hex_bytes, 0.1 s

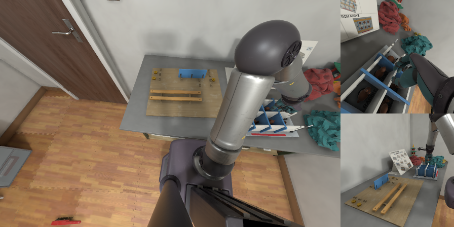R 584 548 303, 1 100 4, 99 -1 12, 18, tips 15 30 124, 24 63 125, 6 64 125, -10 40 66, -22 39 59. Base. Camera 671, 0 90 44, 100 0 0

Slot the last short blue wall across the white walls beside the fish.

92D73680C7ED80F70DC9F800800800800800800800800800800800800800800800800800800
